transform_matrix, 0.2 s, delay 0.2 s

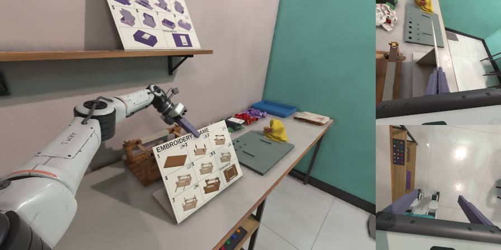R 417 -145 416, 0 0 -100, 0 -100 0, 128. L 614 561 258, 56 -41 -72, -1 -87 49, 3. Base. Head 49 24. Camera 132 69 614, 60 69 -41, 75 -66 0
right matrix: 1.000 0.000 0.000 0.417 0.000 -1.000 -0.001 -0.145 0.000 0.001 -1.000 0.416; gripper: 0.128
left matrix: 0.830 -0.010 0.558 0.614 0.269 -0.870 -0.414 0.561 0.489 0.494 -0.719 0.258; gripper: 0.003
base: 0.000 0.000 0.000
head: 0.849 0.421

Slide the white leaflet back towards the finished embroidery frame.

right matrix: 1.000 0.000 0.000 0.416 0.000 -1.000 -0.001 -0.145 0.000 0.001 -1.000 0.416
left matrix: 0.829 -0.007 0.560 0.615 0.272 -0.868 -0.415 0.561 0.489 0.496 -0.718 0.251; gripper: 0.000
